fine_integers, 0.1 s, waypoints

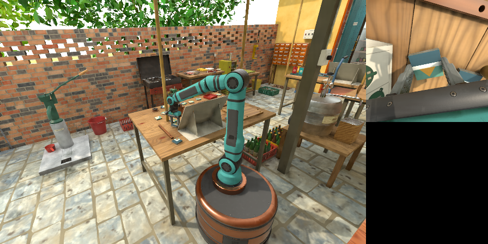R 556 162 27, 0 0 -100, 92 39 0, 57. Base. Camera -573 795 697, 75 -48 -45, -55 -83 -5
55592,16215,2717,-17306,-26175,46,5710,0,0,0

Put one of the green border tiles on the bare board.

55587,9004,7717,-18491,-25428,110,4810,-1,0,0
